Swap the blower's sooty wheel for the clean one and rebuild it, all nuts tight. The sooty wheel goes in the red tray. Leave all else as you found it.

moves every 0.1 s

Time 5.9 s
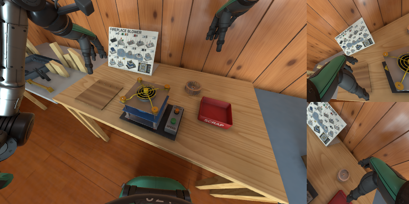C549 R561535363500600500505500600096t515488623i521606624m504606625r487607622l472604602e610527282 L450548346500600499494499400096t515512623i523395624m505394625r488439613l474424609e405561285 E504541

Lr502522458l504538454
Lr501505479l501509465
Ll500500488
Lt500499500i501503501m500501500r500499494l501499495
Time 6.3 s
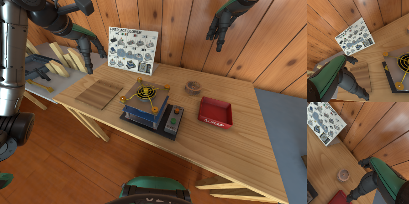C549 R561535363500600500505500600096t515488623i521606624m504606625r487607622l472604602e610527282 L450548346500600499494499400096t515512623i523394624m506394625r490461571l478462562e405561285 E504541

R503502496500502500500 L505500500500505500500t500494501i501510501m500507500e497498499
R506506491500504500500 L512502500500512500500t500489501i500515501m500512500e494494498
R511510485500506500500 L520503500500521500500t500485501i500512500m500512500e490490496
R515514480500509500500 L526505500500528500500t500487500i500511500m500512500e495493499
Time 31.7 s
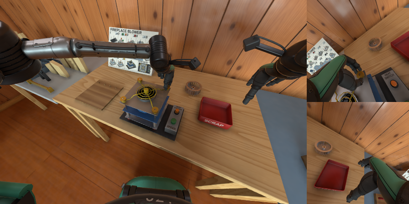C549 R591564324500600500562500579096t515488623i521606624m504606625r487607622l472604602e632533242 L519579349500600499477499403018t514471624i524437625m506439625r490458556l478458551e429520304 E504541

L501499501500443500500e547495509
L501499501500442500500t502483495i499507498r500499500
L501499501499441500500e556497503
L501499501499441500500
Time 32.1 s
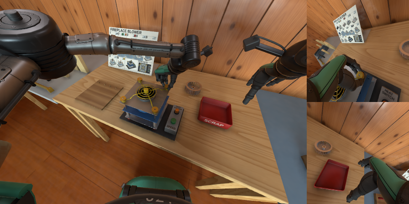C549 R591563324500600500562500579096t515488623i521606624m504606625r487607622l472604602e632533242 L519578349501600500559499419018t512472624i524438625m506439625r490457556l478458551e449518307 E504541

L501499501499442501500e554507496
L501499500499446501500e547515494
L500499500500465501500t506483495i499505498
L500500500
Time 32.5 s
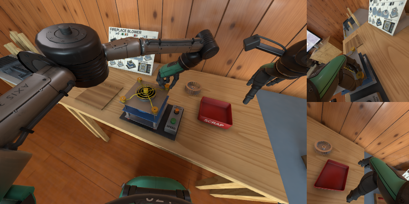C549 R591564324500600500562500579096t515488623i521606624m504606625r487607622l472604602e632533242 L519578349499600501595501469018t512471624i523438625m506438625r490457556l478458551e467523306 E504541

hold
hold
Lt505487497i499505499m500506498
Lt501496499i500502499m500502499
L500500501499501499500t500501500i500499500m500499500
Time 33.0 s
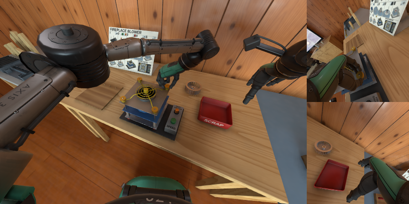C549 R591563324500600500562500579096t515488623i521606624m504606625r487607622l472604602e632533242 L519578349499600501595501469019t513472624i523437625m506438625r490457556l478458551e467523306 E504541

L500500501499503499500t500501500i500499500m500499500
L500500500499509500500t500501500i500498500m500498500
L500500500499518500500t500502500i500497500m500498500
L500499500499534500500t501505500i500494500m500493500r500501501l500501501e474481502
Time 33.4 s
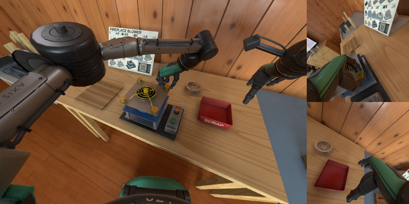C549 R591564324500600500562500579096t515488623i521606624m504606625r487607622l472604602e632533241 L519578349500600500589500455024t512474624i524435625m506435625r490457556l478458551e464522306 E504541

L500499500500549501500t502505500m500493500r500502504
L499499499500556501500t502502500i500496500r500501503l501502505
L499500499500558500500t502500500r500501507l500501504
L499500499500558500500m501500500l501502504
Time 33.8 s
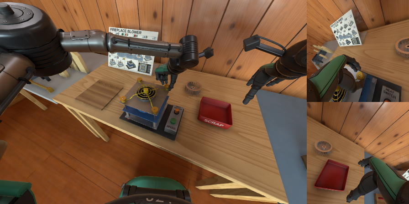C549 R591564324500600500562500579096t515488623i521606624m504606625r487607622l472604602e632533242 L519578349500600500531500405033t514478624i524430625m506429625r490459561l478460555e445516307 E504541

L500499499500557500500l500501504
L500499500500556500500r500500502e454506491
L499499500500555500500r500500502
L499500500500550500500l501500501
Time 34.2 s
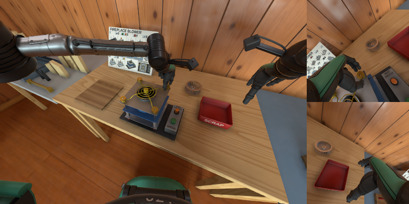C549 R591564324500600500562500579096t515488623i521606624m504606625r487607622l472604602e632533241 L519578349499600500459499409033t515477624i524429625m507429625r490460565l478461559e426519303 E504541

L499500501500545499500
L500500502499543499500
L500500502499543500500
L500500501499544500500e510517505
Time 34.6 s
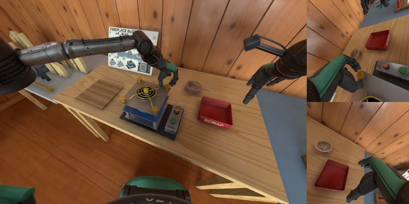C549 R591563324500600500562500579096t515488623i521606624m504606625r487607622l472604602e632533242 L519578349499600500410499456033t515477624i524429625m507429625r490460566l479462559e422526303 E504541

L500500500499547500500
L500500500500551500500
L500501500500554500500e545512511
L501501500499556500500
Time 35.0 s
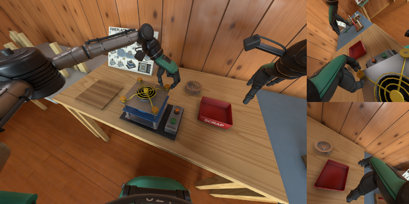C549 R591563324500600500562500579096t515488623i521606624m504606625r487607622l472604602e632533241 L519578349500600500407499536033t515477624i524429625m507429625r490460566l479462559e435533307 E504541

L501500499500554501500
L501501498500548501500
L500500499500543502500
L499500498500529502500
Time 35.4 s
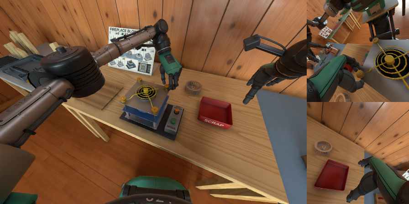C549 R591563324500600500562500579096t515488623i521606624m504606625r487607622l472604602e632533242 L519578349501600500455501589033t515477624i524429625m507429625r490460566l479462559e463532307 E504541

L499499498500513502500
hold
hold
Lm500501500
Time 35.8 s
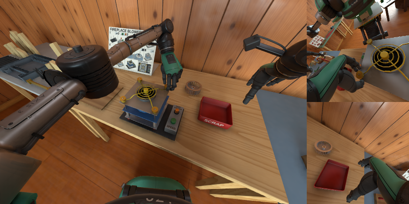C549 R591563324500600500562500579096t515488623i521606624m504606625r487607622l472604602e632533242 L519578349500600500465500594033t515477624i524429625m507429625r490460566l479462559e469531306 E504541

L501500500500499500500t500496500i500504500m500505500
hold
L500499500500499500500t500496500m500505500
L499499500500499500500t500496500i500504500m500505500
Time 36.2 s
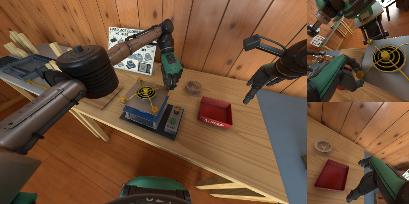C549 R591564324500600500562500579096t515488623i521606624m504606625r487607622l472604602e632533242 L519578349500600500464500593025t515474624i524433625m507434625r490460566l479462559e469531306 E504541

L499500500500497500500m500505500
L500500500500491500500t500497500i500504500m500501499
L500500500500482500500i500501500m499503499e468501507
L499500501500468500500t501491498i499503499m499505498r500500498l500499499
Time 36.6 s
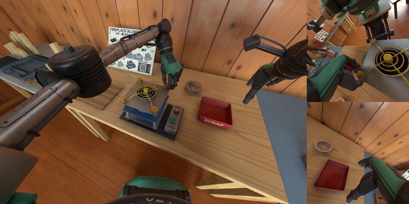C549 R591564324500600500562500579096t515488623i521606624m504606625r487607622l472604602e632533242 L519578349500600500455500589022t515472624i524436625m507436626r490460566l479462559e462532307 E504541

L499499501500455499500t502486496i499505498m499508497r500500497l501500497
L499499501500447499500t502484495i499507497m500509496e430502497
L499499500500443498500i499509498m500510497r500500497l501500497
L499498500500445498500r500500497
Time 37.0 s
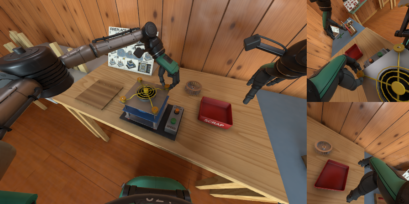C549 R591563324500600500562500579096t515488623i521606624m504606625r487607622l472604602e632533241 L519578349499600500405499531018t515469624i524435625m506437625r490460563l479461556e435532307 E504541

L500498500500449498500l500500498e461479489
L500498500501453499500r500500497l500500498
L500498500501456499500e485468491
L500498500500458498500t501484495m500508496r500499497l500499498
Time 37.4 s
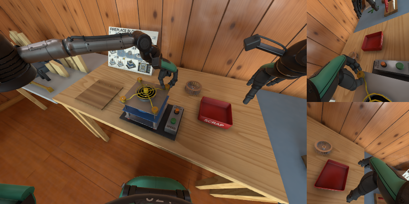C549 R591563324500600500562500579096t515488623i521606624m504606625r487607622l472604602e632532241 L519578349499600500405499469018t515470624i524436625m506438626r490460560l479461554e423522302 E504541

L500499500500459499500
L501499499500458499500e508499503
L501499500500456499500m499507497r500499498l500499499e512513507
L501499500499451499500
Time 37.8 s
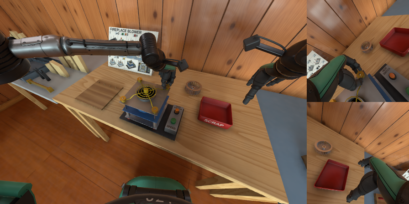C549 R591564324500600500562500579096t515488623i521606624m504606625r487607622l472604602e632533242 L519578349500600500441500419018t514470624i524437625m507438625r490459558l479460552e425519303 E504541

L501499500499446500500
L501499501500443500500t503484495r499499499l500499499
L502499501500441500500e553496507
L501500501499441501500e557495503
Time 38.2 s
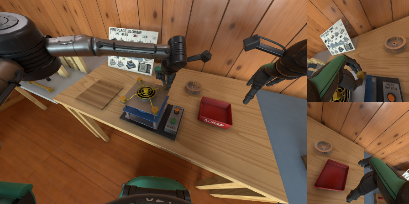C549 R591563324500600500562500579096t515488623i521606624m504606625r487607622l472604602e632533242 L519578349501600500517500401018t513471624i524437625m506438625r490458556l478459551e442518307 E504541

L501499501499442501500
L501500501499442501500e555508497
L501500501499444500500t506483495i499505498m500506498
L500499500500463500500e532516497
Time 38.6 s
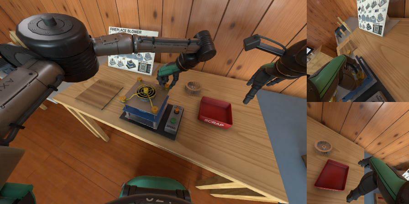C549 R591563324500600500562500579096t515488623i521606624m504606625r487607622l472604602e632533242 L519578349500600500590500457018t512471624i523438625m506438625r490457556l478458551e464521306 E504541

L500500500499485500500
L500500501499497500500
hold
L500500501t505486497m500506498
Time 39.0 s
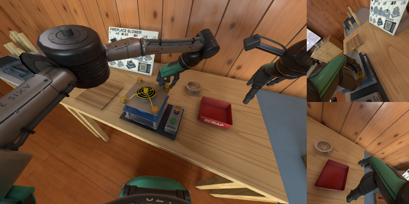C549 R591563324500600500562500579096t515488623i521606624m504606625r487607622l472604602e632533242 L519578349500600501595500469018t513471624i523437625m506438626r490457556l478458551e467523306 E504541

Lt502495499i500502499m500502499
Lt500501500i500499500m500499500
L500500501499501500500t500501500
L500500501499503500500t500501500i500498500m500498500
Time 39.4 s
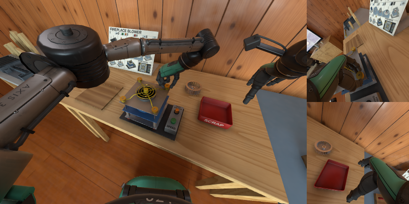C549 R591563324500600500562500579096t515488623i521606624m504606625r487607622l472604602e632533242 L519578349500600501595500468022t512473624i524436625m506436626r490457556l478458551e467523306 E504541

L500500500499509500500t501502500i500497500m500498500
L500500499499516500500t501504500i500494500m500494500r500500501l500500501
L500500500500532500500t502505500m500493500r500500503l500501504e476481502
L499500500500548500500t502503500r500501503l500501503
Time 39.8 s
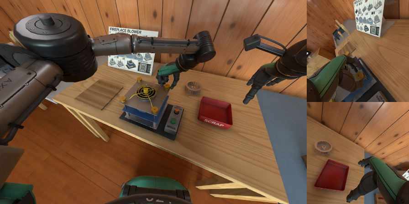C549 R591563324500600500562500579096t515488623i521606624m504606625r487607622l472604602e632533241 L519578349500600500577500436032t513477624i524430625m506430626r490458558l478459553e461520306 E504541

L499499499500556500500t502500500m500498499r500502507l501502505
L499499499500558500500t501499500l501500503
L499499499500558501500r500500504l500500503
L500499499500557500500r500500502l500500502e450501493
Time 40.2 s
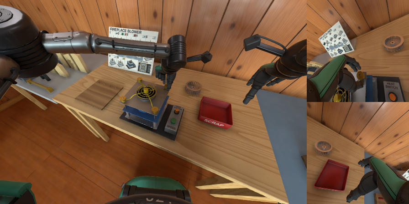C549 R591563324500600500562500579096t515488623i521606624m504606625r487607622l472604602e632533241 L519578349499600500512500401033t515477624i524430625m506429625r490459564l478460557e439517306 E504541

L500499500500556500500r500500502
L500499500500555500500
L499499500500551499500l501500501
L499500501500546499500e481513495
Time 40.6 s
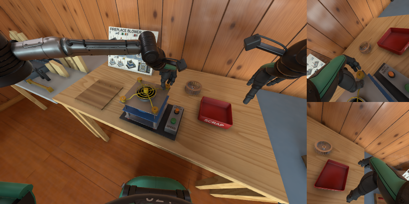C549 R591563324500600500562500579096t515488623i521606624m504606625r487607622l472604602e632533241 L519578348499600500430499429033t515477624i524430625m506429625r490459566l478460559e424520303 E504541

L500500502500543499500
L500500502500543500500l500501501
L500500501499543500500e509519505
L500500501499546500500
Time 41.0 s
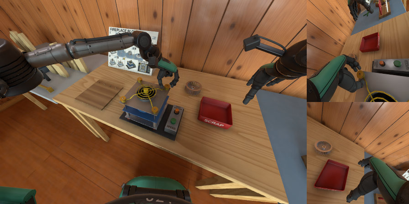C549 R591564324500600500562500579096t515488623i521606624m504606625r487607622l472604602e632533242 L519578349499600500403499477033t515477624i524430625m506429625r490460566l478461559e423527303 E504541

L500500501499551500500
L500501500499554500500e544513511
L501501499500556500500
L501500499500554501500
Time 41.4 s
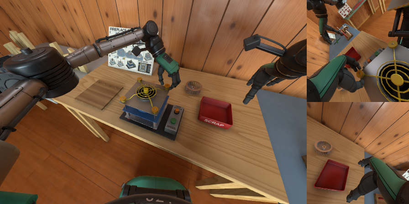C549 R591563324500600500562500579096t515488623i521606624m504606625r487607622l472604602e632533241 L519578349501600500421500561033t515477624i524430625m506429625r490460566l478461560e441533308 E504541

L501500498500549501500
L500500499500544501500
L500500499500531502500
L500499498500514502500
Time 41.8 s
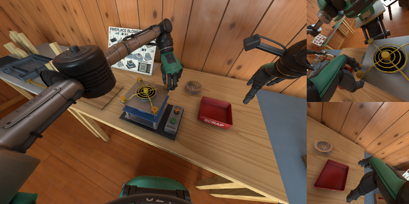C549 R591563324500600500562500579096t515488623i521606624m504606625r487607622l472604602e631533242 L520578349501600499464501593033t515477624i524430625m506429625r490460566l478461560e467532306 E504541

L499499499
hold
hold
hold
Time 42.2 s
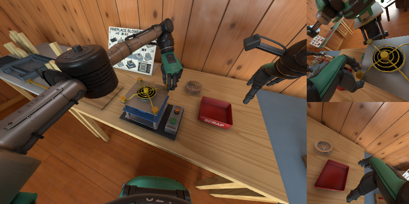C549 R591563324500600500562500579096t515488623i521606624m504606625r487607622l472604602e632533241 L519578349500600500465500594033t515477624i524430625m506429625r490460566l478461560e469531306 E504541

Lt500497500i500502500m500502500
Lt500496500i500503500m500504500
Lt500496500i500503500
L500500500500499500500t500496500i500503500m500504500
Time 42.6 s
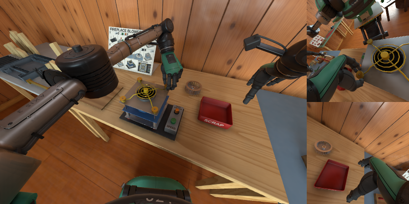C549 R591563324500600500562500579096t515488623i521606624m504606625r487607622l472604602e632533242 L519578349500600500465500594026t515474624i524432625m506432625r490460566l478461560e469531306 E504541

L500500500500498500500t500497500i500503500m500504500
L500499500500497500500t500497500i500503500m500504500
L500499500500491500500t500502500i500503500m500504500
L500500500500482500500t500498500i500501500m500501500e468501506
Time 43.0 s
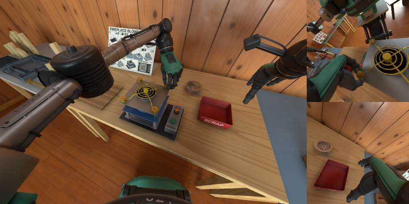C549 R591563324500600500562500579096t515488623i521606624m504606625r487607622l472604602e632533242 L519578349500600500458500591022t515472624i524435625m506436625r490460566l478461560e465532306 E504541

L499500501500468500500t501490497i499502499m500502498r500500498l501499498
L498499501500455499500t502484495i499506498m500506497r500500497
L498499500500447498500t502484496i499507498m500508497l501499497e428502498
L499498500500443498500t502486496i499508498r500500497
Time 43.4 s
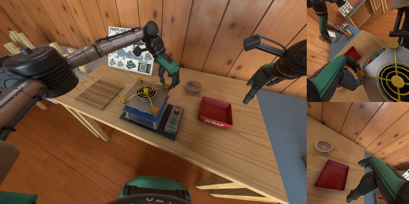C549 R591564324500600500562500579096t515488623i521606624m504606625r487607622l472604602e632533241 L519578349499600500414499551019t515469623i524435625m506435625r490459563l479460557e441533308 E504541

L500498500500445499500r500500497l501500498
L501498500500449498500i499509498l500500498e462479489
L501498500501453498500r500500497l500500498
L500498500501456498500
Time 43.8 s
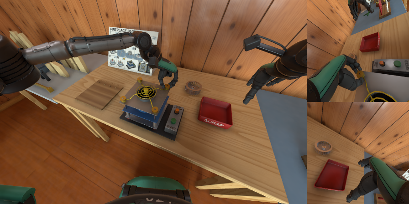C549 R591563324500600500562500579096t515488623i521606624m504606625r487607622l472604602e632533242 L519578349499600500405499469019t515470624i524436625m506436625r490460560l479460554e424525303 E504541

L501498500500458499500t501485496i498507498r500499497l500499498e496470494
L501498500499459499500
L501499500500458499500e507497502
L501499500500456500500i499506498r500499498l500499498e512513507
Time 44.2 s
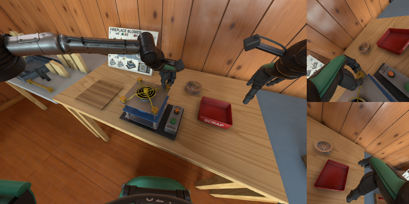C549 R591563324500600500562500579096t515488623i521606624m504606625r487607622l472604602e632533242 L519578349500600500441500419019t514471624i524437625m506436625r490459558l478459553e423517302 E504541

L500499501500451500500
L501499501500446500500
L501499501500442500500
L501499501500441500500e552497507
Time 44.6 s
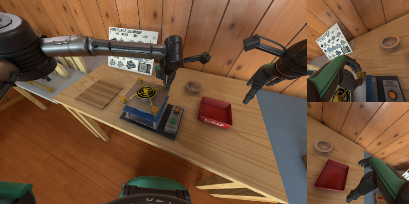C549 R591563324500600500562500579096t515488623i521606624m504606625r487607622l472604602e632533242 L519578349501600500506500400019t513471624i524437625m506437625r490458556l478458551e437519306 E504541

L500499501499441500500e556495503
L500499501499442501500t505484495r500499499
L500500500499442501500e554508497
L500500500499444500500
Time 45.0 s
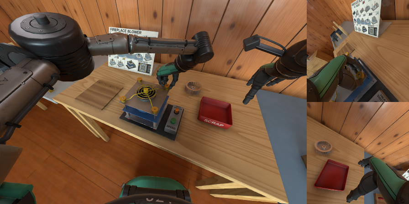C549 R591563324500600500562500579096t515488623i521606624m504606625r487607622l472604602e632533242 L519578349501600501586500448019t513471624i524438625m506437625r490457556l478458551e459519307 E504541

L500500500499463501500e532517496
L500500500499485501500
hold
hold
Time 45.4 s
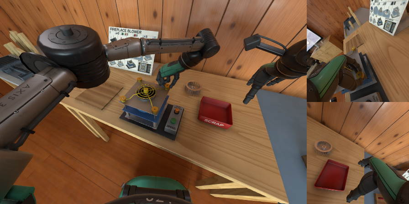C549 R591563324500600500562500579096t515488623i521606624m504606625r487607622l472604602e632533242 L520578349500600501595500469019t513470624i524437625m506436625r490457556l478458551e467523306 E504541

L499500500t505487497i499504499m500506498
Lt502495499i500501500m500502499
L499500500499501500500t499500500i500499500m500499500
L499500500499503500500t500501500i500499500
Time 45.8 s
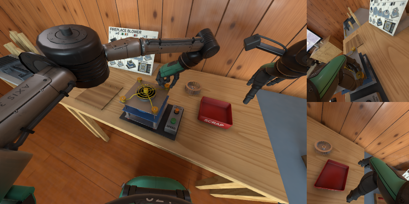C549 R591563324500600500562500579096t515488623i521606624m504606625r487607622l472604602e632533242 L519578349500600501595500468021t512472624i524436625m506435625r490457556l478458551e467523306 E504541

L500500499499509500500t500501500i500498500m500498500
L500500499499518500500t501502500i500497500m500497500e487491502
L500500500499534500500t501504500i500495500m500495500r500500501l500500501e474478501
L499499500500549501500t501505500r500501504l500502504
